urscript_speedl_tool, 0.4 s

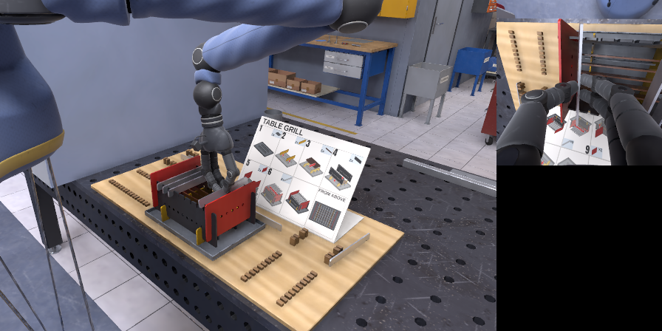R -61 541 980, 16 97 -15, -72 23 66, 0, tips 0 -12 176, 15 9 178, -15 10 178. Base. Camera 725, 1 44 90, 100 -2 0

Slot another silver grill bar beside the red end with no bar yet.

speedl(in_tool([0.001, 0.005, 0.028, -0.05, 0.00, 0.06]), a=5)
rq_move(255)
set_thumb([0.000, 0.000, 0.000])
set_index([0.000, 0.000, 0.000])
set_middle([0.000, 0.000, 0.000])
set_base([0.000, 0.000, 0.000])
